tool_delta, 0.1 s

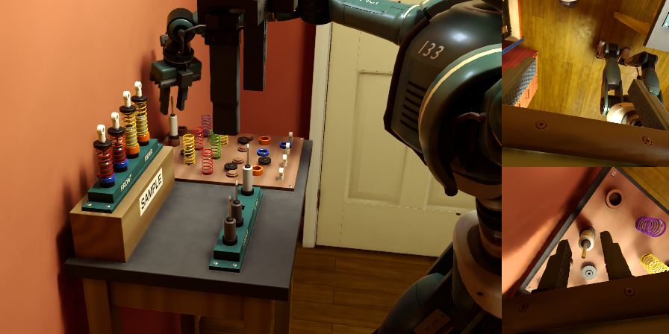R -183 448 1272, -16 96 21, 76 -1 65, 36. L -6 159 479, 0 100 0, 19 0 98, 110. Base. Camera 547, 1 43 90, 100 -1 0

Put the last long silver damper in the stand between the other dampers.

R499500503 B500500500
